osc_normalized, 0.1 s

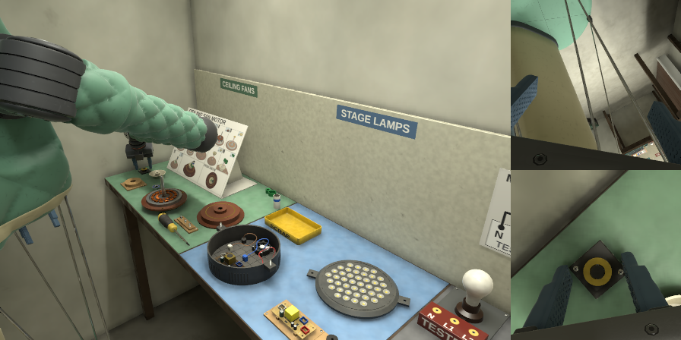R 765 325 27, 28 22 -93, 63 -78 0, 50. L 244 278 -8, -16 -65 -74, 51 -70 50, 110. Base. Camera -295 -895 679, 79 46 -41, 50 -87 -2

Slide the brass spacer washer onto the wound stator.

[0.000, 0.000, 0.000, 0.000, 0.001, 0.007, 0.09, 0.000, 0.000, 0.000, 0.000, 0.000, 0.000, -1.00, 0.000, 0.000, 0.000]
